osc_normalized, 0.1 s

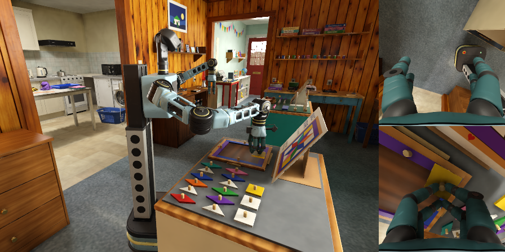R 543 -272 81, -1 0 -100, 9 -100 0, 7, tips 19 -11 130, 19 12 130, -19 6 128, -19 -6 129. L 355 450 260, 0 0 -100, 0 -100 0, 112, tips 19 66 131, 19 -66 131, -19 -66 131, -19 66 131. Base. Camera 274 -1193 504, -6 95 -31, 100 6 0

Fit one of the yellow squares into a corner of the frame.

[0.033, 0.140, 0.003, 0.000, 0.000, 0.000, 1.00, 0.000, 0.000, 0.000, 0.000, 0.000, 0.000, 0.000, 0.000, 0.000, 0.000, 0.000, 0.000, 0.000, 0.000, 0.000, 0.000, 0.000, 0.000, -1.00, 0.000, 0.000, 0.000, 0.000, 0.000, 0.000, 0.000, 0.000, 0.000, 0.000, 0.000, 0.000, 0.000, 0.000, 0.000]
